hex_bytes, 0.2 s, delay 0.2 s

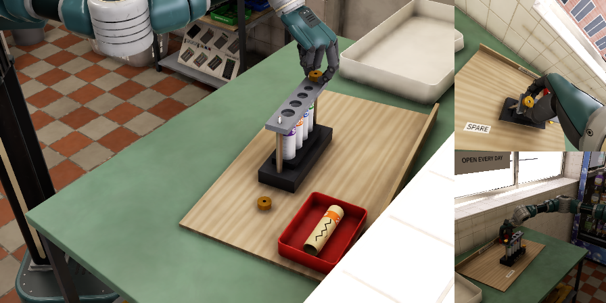R 150 570 980, -1 100 0, 74 0 -67, 20, tips 16 29 124, 24 64 125, 6 65 125, -10 41 57, -21 41 52. Base. Camera 748, -3 61 79, 100 5 0

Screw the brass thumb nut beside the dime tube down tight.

7FF7F87FE8027EEABCCD87ED75E82B80D84E81780D85181A80B7F4801800800800800800800
